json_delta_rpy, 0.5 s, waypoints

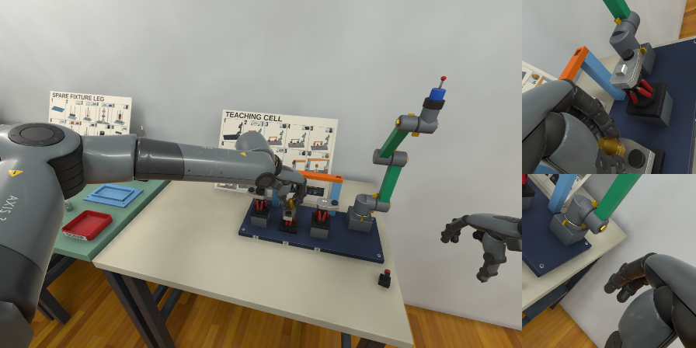R 574 -298 133, 0 1 -100, 96 29 1, 78, tips 17 0 123, 28 94 125, 6 94 124, -13 40 66. L 659 93 111, 3 -1 -100, -74 68 -3, 16, tips 16 -29 123, 25 -62 124, 6 -62 124, -14 -42 57. Base. Head 17 33. Camera 136 25 553, 80 24 -55, 29 -96 0

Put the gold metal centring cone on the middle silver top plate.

{"right": {"position": {"x": 0.0, "y": 0.0, "z": -0.1}, "thumb": {"thumb_x": 0.1, "thumb_y": 0.4, "thumb_z": 0.0}, "index": {"index_x": -0.3, "index_y": 0.4, "index_z": 0.0}, "middle": {"middle_x": 0.0, "middle_y": 0.2, "middle_z": 0.0}, "ring": {"ring_x": -0.2, "ring_y": 0.2, "ring_z": -0.1}}, "left": {"position": {"x": 0.1, "y": 0.5, "z": -6.0}, "grip": 0.01, "thumb": {"thumb_x": 2.0, "thumb_y": -17.3, "thumb_z": -5.1}, "index": {"index_x": -1.0, "index_y": 9.0, "index_z": -3.0}, "middle": {"middle_x": 0.0, "middle_y": 9.2, "middle_z": -3.8}, "ring": {"ring_x": 0.2, "ring_y": 0.8, "ring_z": 0.5}}, "head": {"pan": -0.1, "tilt": 0.1}}
